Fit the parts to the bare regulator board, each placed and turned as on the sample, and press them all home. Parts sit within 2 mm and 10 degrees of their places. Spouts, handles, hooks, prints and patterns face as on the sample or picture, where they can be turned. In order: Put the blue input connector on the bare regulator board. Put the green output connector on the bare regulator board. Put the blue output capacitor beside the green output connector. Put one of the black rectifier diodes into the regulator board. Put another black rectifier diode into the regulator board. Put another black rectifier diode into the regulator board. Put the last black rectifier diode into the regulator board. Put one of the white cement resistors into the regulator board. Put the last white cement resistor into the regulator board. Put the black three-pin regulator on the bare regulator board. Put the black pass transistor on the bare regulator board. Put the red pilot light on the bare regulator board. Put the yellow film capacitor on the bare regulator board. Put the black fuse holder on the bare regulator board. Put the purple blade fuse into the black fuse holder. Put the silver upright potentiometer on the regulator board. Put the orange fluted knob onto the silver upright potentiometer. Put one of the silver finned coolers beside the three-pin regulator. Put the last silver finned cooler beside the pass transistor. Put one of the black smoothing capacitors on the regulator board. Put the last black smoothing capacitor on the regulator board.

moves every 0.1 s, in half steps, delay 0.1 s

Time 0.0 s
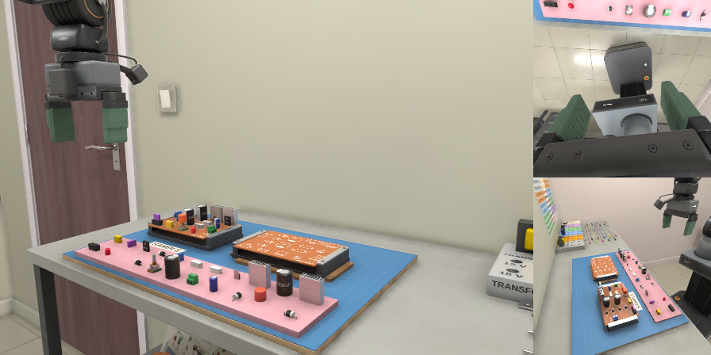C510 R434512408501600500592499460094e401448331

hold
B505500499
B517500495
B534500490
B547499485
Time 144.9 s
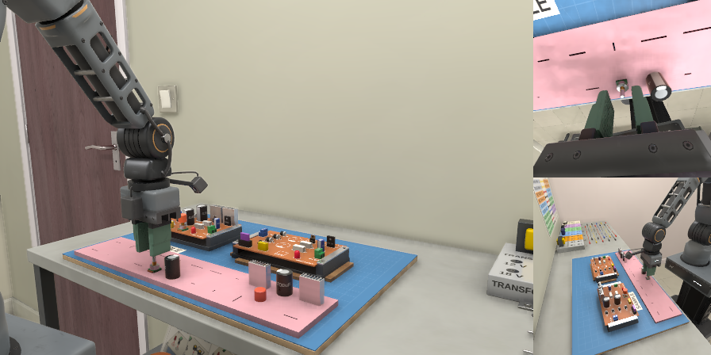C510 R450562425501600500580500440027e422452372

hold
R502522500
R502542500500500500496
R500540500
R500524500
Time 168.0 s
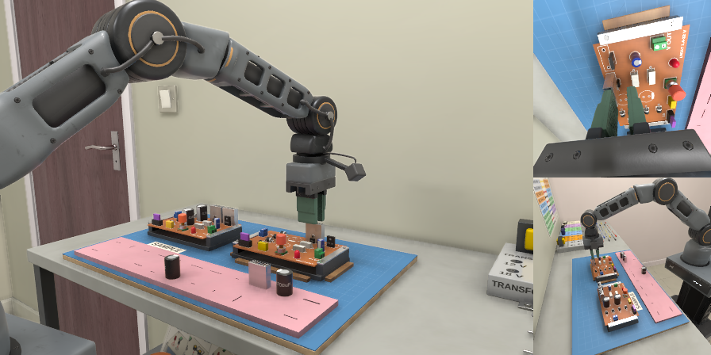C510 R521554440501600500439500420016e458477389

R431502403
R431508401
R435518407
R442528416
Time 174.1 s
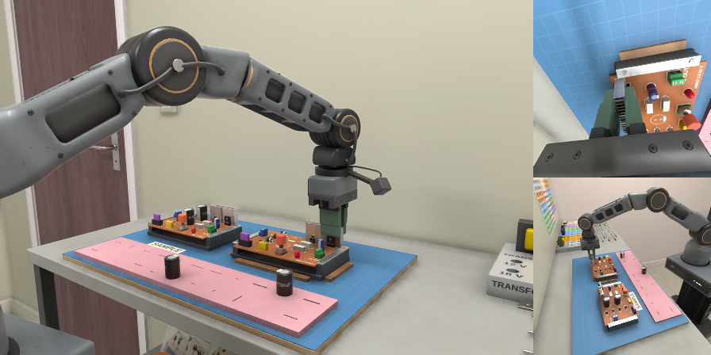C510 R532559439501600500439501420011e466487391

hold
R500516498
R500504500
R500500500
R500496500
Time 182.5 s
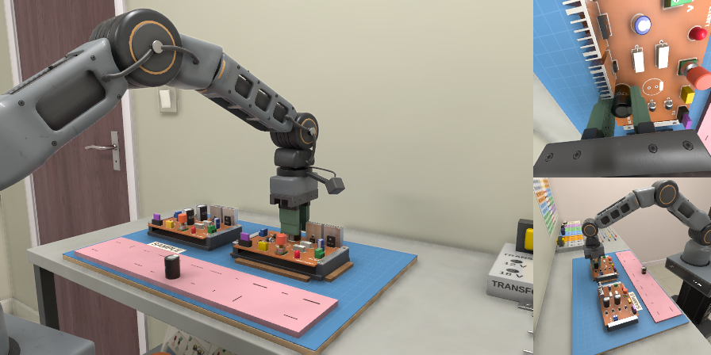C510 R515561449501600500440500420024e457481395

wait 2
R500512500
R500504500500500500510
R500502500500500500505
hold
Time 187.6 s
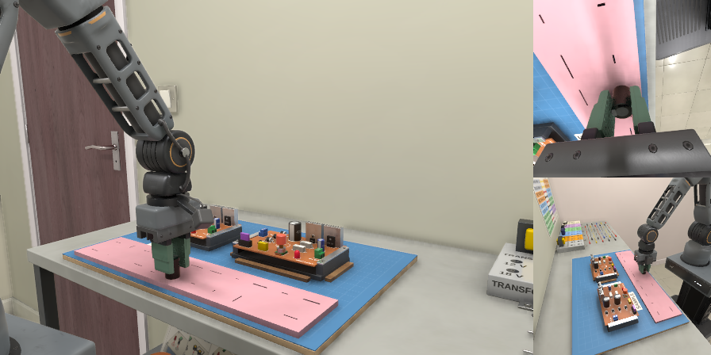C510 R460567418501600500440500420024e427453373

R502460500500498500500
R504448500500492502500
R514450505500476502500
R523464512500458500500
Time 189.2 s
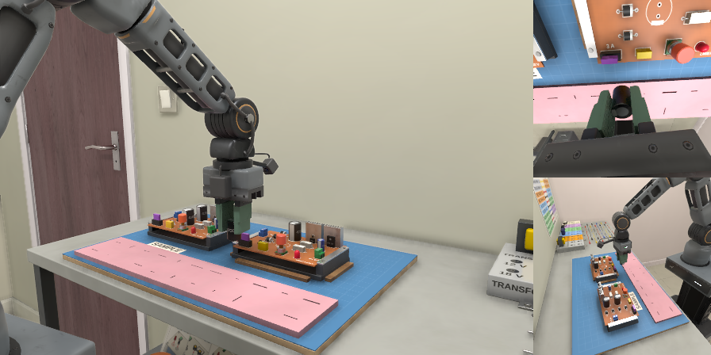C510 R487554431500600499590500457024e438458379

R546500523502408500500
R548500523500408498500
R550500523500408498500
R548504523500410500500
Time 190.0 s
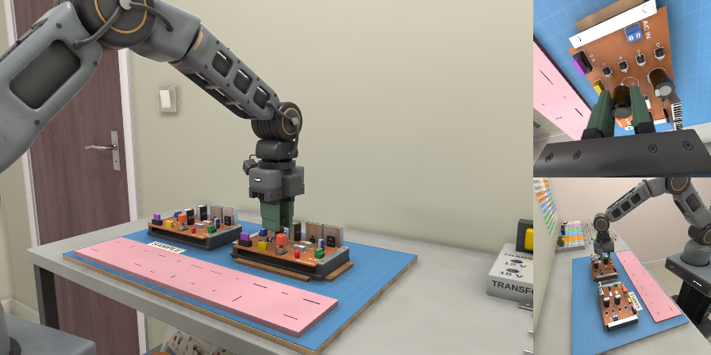C510 R507557440500600499570500572024e451470388

R506510503500490498500
hold
R500500500500500500500
hold
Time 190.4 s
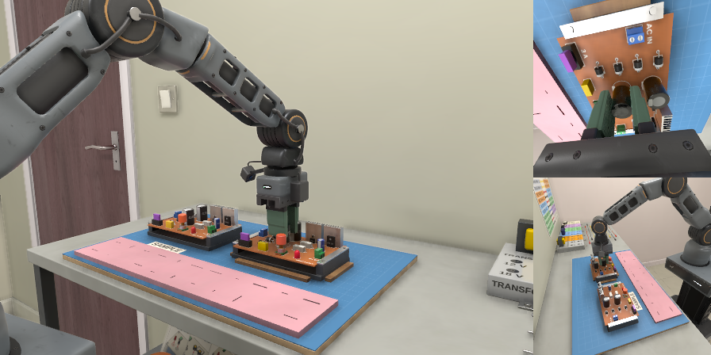C510 R508559441501600499560500580024e452472389

hold
R498500502
R498502502
R498506502
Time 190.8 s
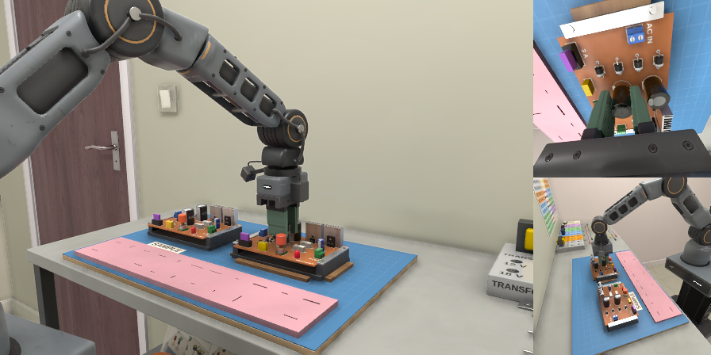C510 R508559440500600500560500580024e452472389

R500508500
R500514500
R498518500
R498526500
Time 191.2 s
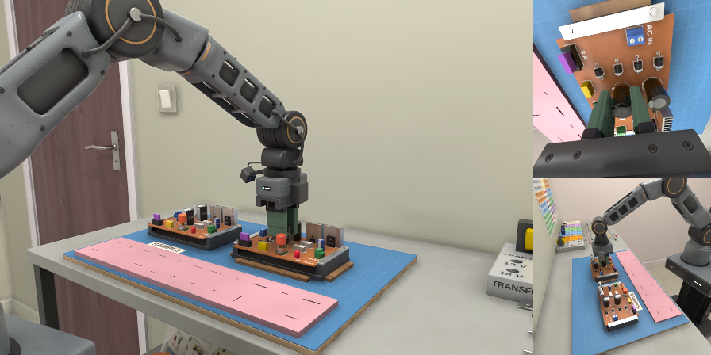C510 R508560441501600500561500580024e452472389

R498530498
hold
hold
R500512500
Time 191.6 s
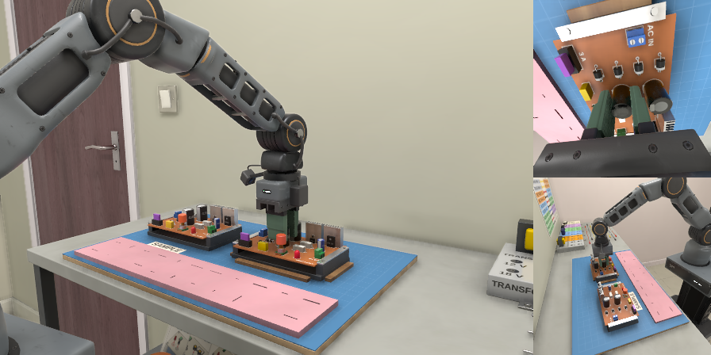C510 R508561441501600500561499579024e453472390

R500504500498498500510
R500502500500498500505
R500502500500500500500
hold
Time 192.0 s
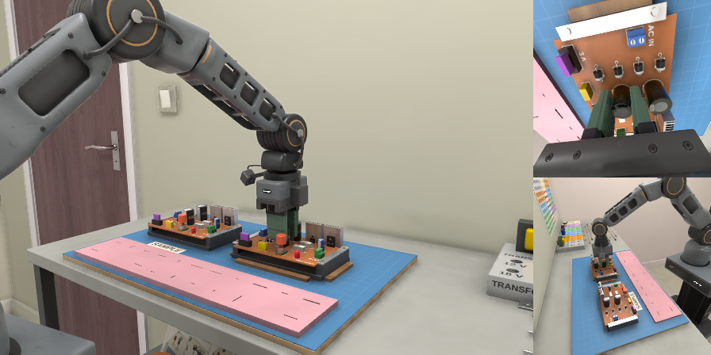C510 R508561441501600500560500580024e453472390

hold
hold
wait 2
R500490500
R500476498
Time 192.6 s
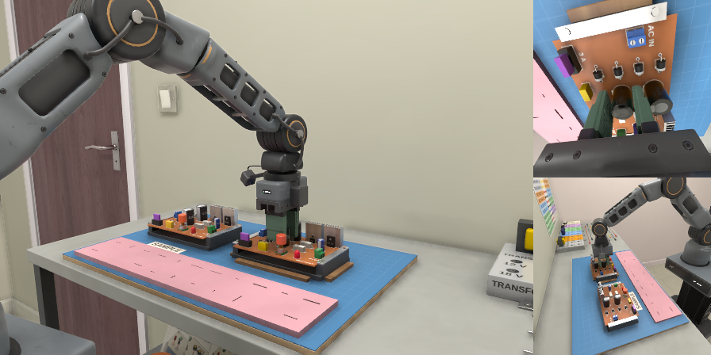C510 R508562441501600500560500580029e453473390

R498456496500506500500
R497442492500516500500
R496430483500536500500
R492424475500556500540
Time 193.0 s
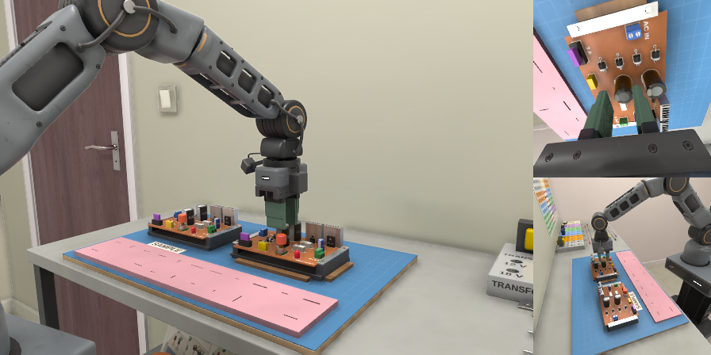C510 R508554440501600500564500576029e450469387

R487424469500572500540
R485426464500580500540
R486430462500584502540
R486438460500586502540
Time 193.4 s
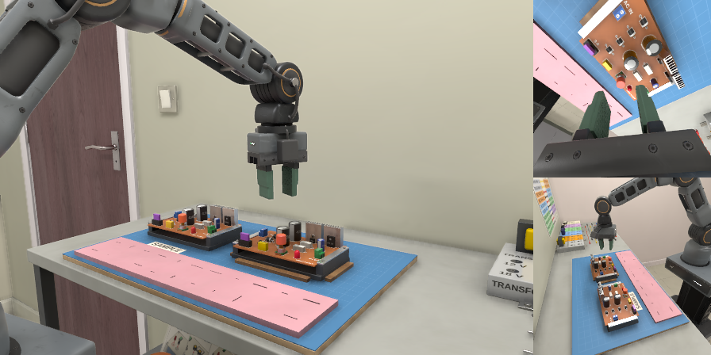C510 R506538434501600500593499538041e445462380

R486456460500586500540
R486476462500584500535
R487490465500580500500
R489496469500570500500
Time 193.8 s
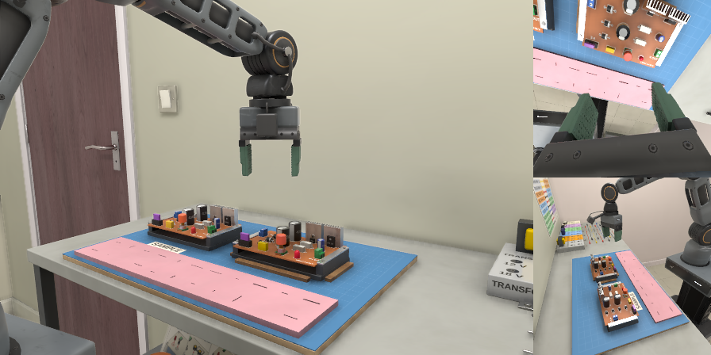C510 R502528426501600500597499477077e439456373

R492500477498552500500
R493500485498534502500
R497500494500516502500
hold
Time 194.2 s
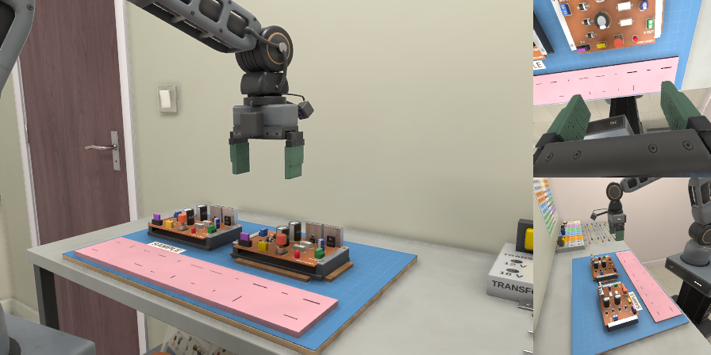C510 R501528421501600499581499441094e436454370

R500500500500500500500
hold
hold
hold
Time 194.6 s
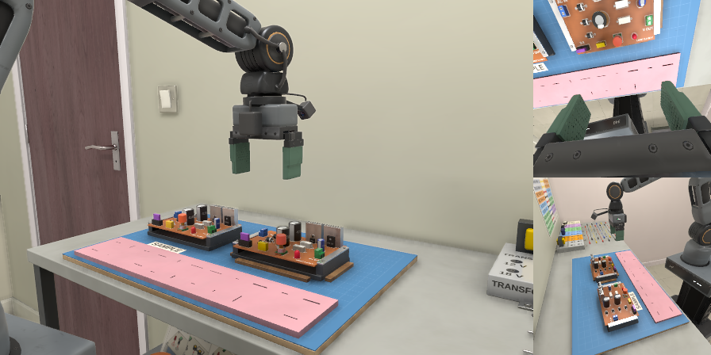C510 R500528420500600500580499440094e436454370

hold
hold
hold
hold
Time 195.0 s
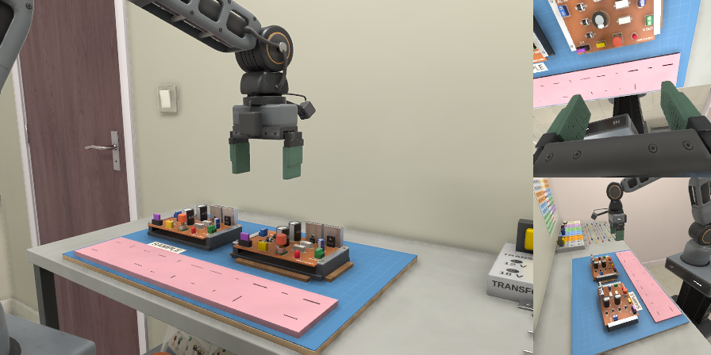C510 R500528420500600499580499440094e436454370

hold
hold
hold
hold
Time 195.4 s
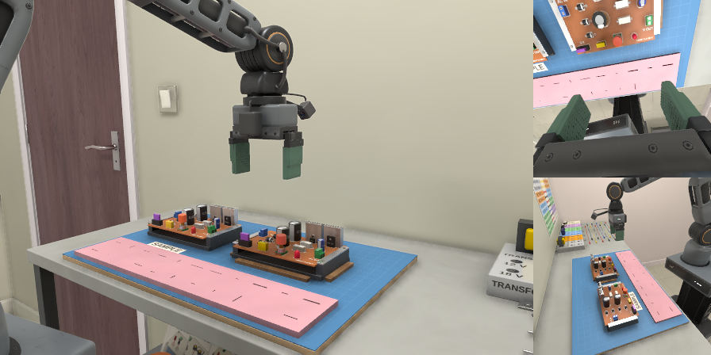C510 R500528420500600499580499440094e436454370

done
